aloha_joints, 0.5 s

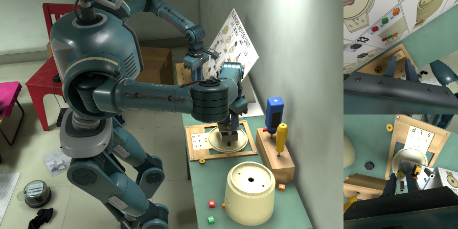R joints 99 31 -113 104 -87 70 44, 435 -109 908, 0 0 -100, -46 89 0, 26. L joints 68 64 -88 118 72 -79 10, 373 268 852, 0 1 -100, -72 -69 0, 25. Torso joints 407. Base. Camera 217 -1039 1734, 2 78 -63, 99 -8 -7
[1.186, 1.115, -1.542, 2.064, 1.263, -1.378, 0.171, 0.22, 1.725, 0.533, -1.975, 1.813, -1.519, 1.220, 0.764, 0.23, 0.407, 0.000, 0.000, 0.000]

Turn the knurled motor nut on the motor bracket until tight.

[1.186, 1.115, -1.542, 2.064, 1.264, -1.378, 0.171, 0.22, 1.719, 0.533, -1.968, 1.811, -1.521, 1.227, 0.276, 0.11, 0.407, 0.000, 0.000, 0.000]
